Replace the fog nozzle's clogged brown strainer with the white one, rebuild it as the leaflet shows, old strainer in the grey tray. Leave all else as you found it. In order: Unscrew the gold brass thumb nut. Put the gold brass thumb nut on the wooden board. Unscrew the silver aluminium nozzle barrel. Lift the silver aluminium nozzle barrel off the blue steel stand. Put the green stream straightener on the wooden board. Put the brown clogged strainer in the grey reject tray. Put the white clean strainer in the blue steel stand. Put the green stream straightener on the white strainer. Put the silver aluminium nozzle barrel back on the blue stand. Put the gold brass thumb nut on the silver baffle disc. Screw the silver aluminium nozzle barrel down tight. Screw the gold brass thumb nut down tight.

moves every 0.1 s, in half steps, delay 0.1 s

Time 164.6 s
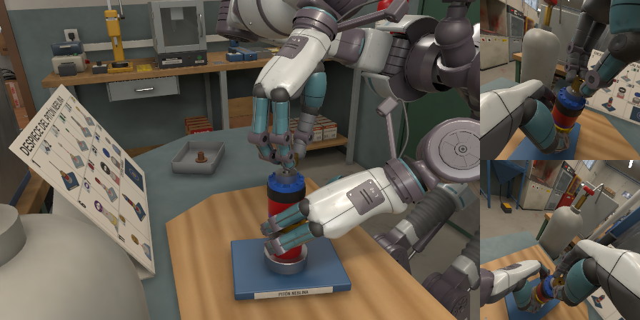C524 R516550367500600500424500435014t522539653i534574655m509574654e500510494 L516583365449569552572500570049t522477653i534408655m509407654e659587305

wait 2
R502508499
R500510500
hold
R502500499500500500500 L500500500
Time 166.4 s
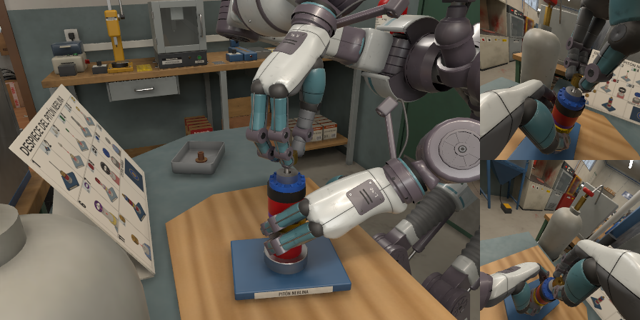C524 R516549366500600500424500435014t522540653i535574655m509574654e500510493 L516583365449569552572500570049t522477653i534408655m509407654e658587305

hold
R499502498
R499506498
R500510500
R500510500
R500510500
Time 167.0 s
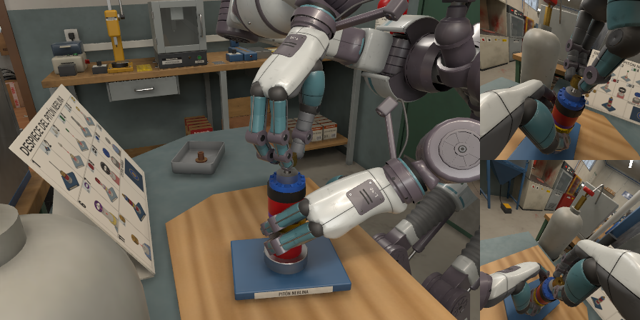C524 R516550366500600500424500435014t522540653i535574655m509574654e500510493 L516583365449569552572500570049t522477653i534408655m509407654e658587305

R500510500
R500510500
hold
hold
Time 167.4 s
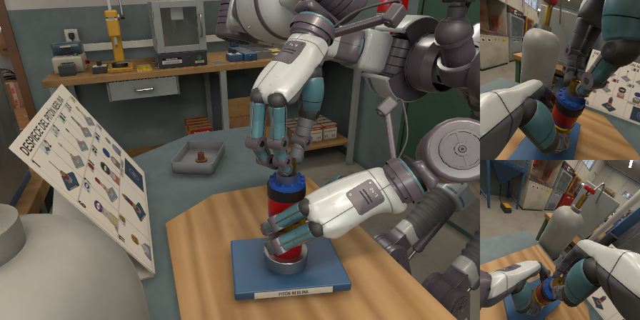C524 R515552366500600499424499435014t522540653i535574655m509574654e500511493 L516583365449569552572500570049t522477653i534408655m509407654e658587305

R503504500502520499500 L502502499500498500500
R503504500502542499500e515472466 L502502499500496500500
R504504499503562500500 L502504499500494500500
R504502499501574502500 L502504499500494500500
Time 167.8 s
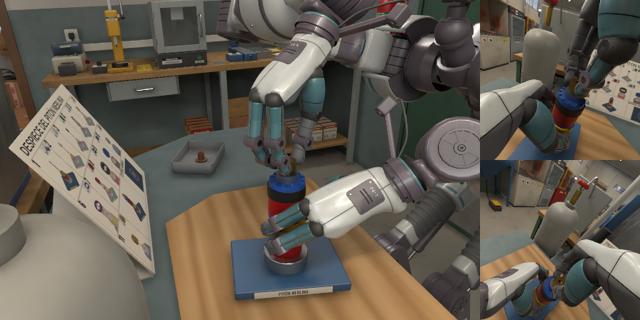C524 R515552366500600499415500447014t522540653i535575655m509574654e501509490 L516583365449569551571500571049t522477653i534408655m510407654e658587305

R504502499501570502500
R504502499503558500500e529468442
R504502499503536500500
Re512482484
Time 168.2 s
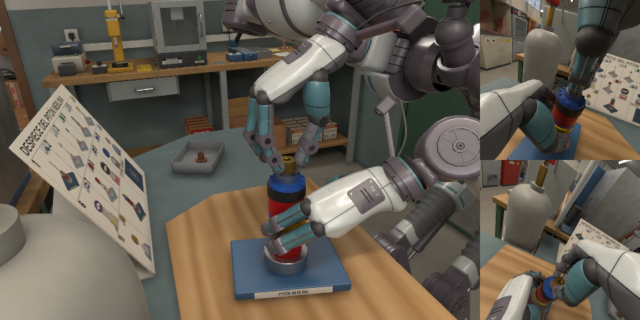C524 R516552366500600499400500493014t522540653i535575655m509574654e506503478 L516583365448569550569500572049t522477653i534408655m510407654e658588305

hold
hold
R500500500500500500500
hold
hold
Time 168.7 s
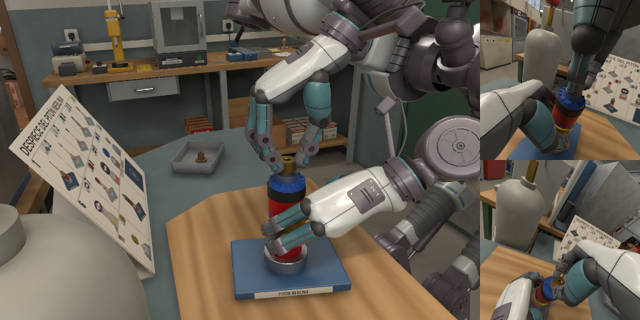C524 R516552366499600500400499499014t522540653i535575655m509574654e508501476 L516583365448569550569500572049t522477653i534408655m510407654e658588305

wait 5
Rt501516495
R502502499t500508498i498495498m500497499
R503502500502502499500t500499500i500501500m500500501
Rm500501500
Rt500499500
R503504500499498498500t500499500i499500500m500501499
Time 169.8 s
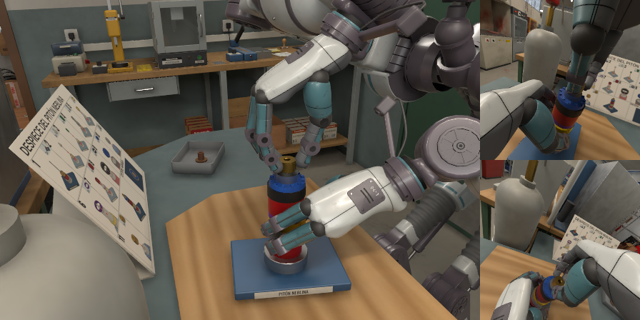C524 R516552366500600500400500500017t522539653i535577656m509576655e508501475 L516583365448569550569500572049t522477653i534408655m510407654e658588305

R501504502499496498500t500498500i500501500m500501500
R496506514500488500500t500495500i499505499m500506500
R487506525502480499500t499493500i499509499m500510500
R466504522502474499500i498507498m500508500
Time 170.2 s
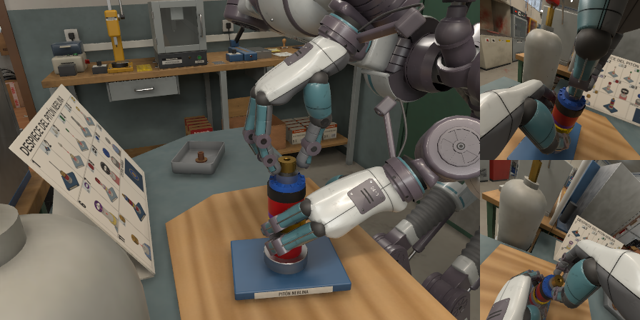C524 R515553368500600500400500492027t522534653i534583655m509581654e506502480 L516583365448569550569500572049t522477653i534408655m510407654e658588305

R453502501500474500500t499497500i499503499m500503500
R476502455499474498500i500499500e499508493
R515500417499474498500e513504448
R563500439498474501500t508506500e513498460
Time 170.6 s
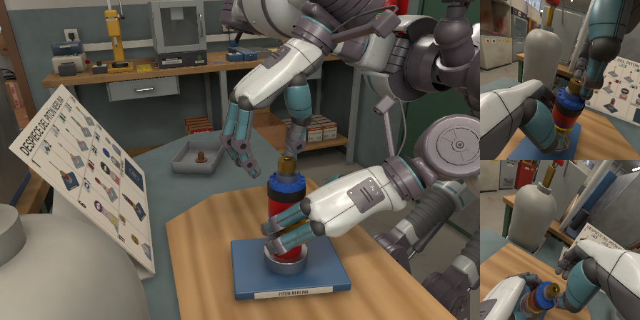C524 R510553364501600501403501474041t510524653i534586654m509585654e504504484 L516583365448569550569500572049t521476653i534408655m510407654e658587305

R586502486498474501500t514514500i500499500e503496495
R549500537497474500500t505506500e486504544
R494496566497474500500t501501500e473512585
R462500578500474497500t499499500m498495499e471520603
